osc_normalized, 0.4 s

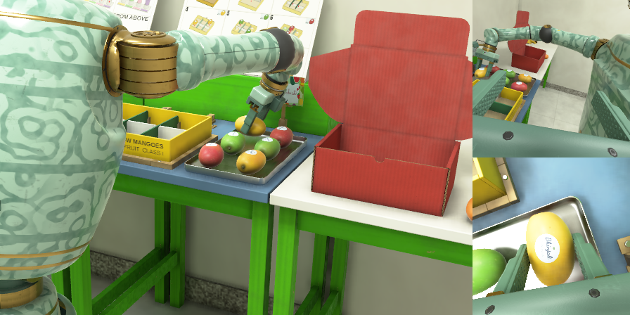R 681 -282 826, 11 40 -91, 97 -25 0, 53. L 347 195 1117, 1 -100 -7, -100 -1 0, 110. Base. Camera -939 -695 1334, 91 25 -34, 28 -96 4

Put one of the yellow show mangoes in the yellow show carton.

[-0.068, 0.148, 0.396, 0.003, -0.007, -0.148, 0.12, 0.000, 0.000, 0.000, 0.000, 0.000, 0.000, -1.00, 0.000, 0.000, 0.000]
